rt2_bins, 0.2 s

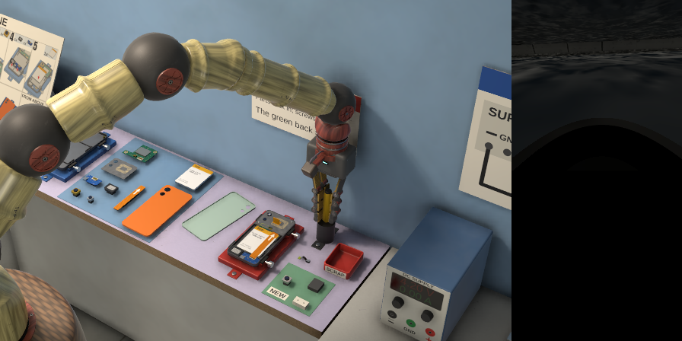R 722 -258 77, 0 0 -100, 9 -100 0, 15. Camera -438 -1000 1280, 61 49 -62, 63 -78 0

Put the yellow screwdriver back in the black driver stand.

0 129 128 127 128 128 128 191
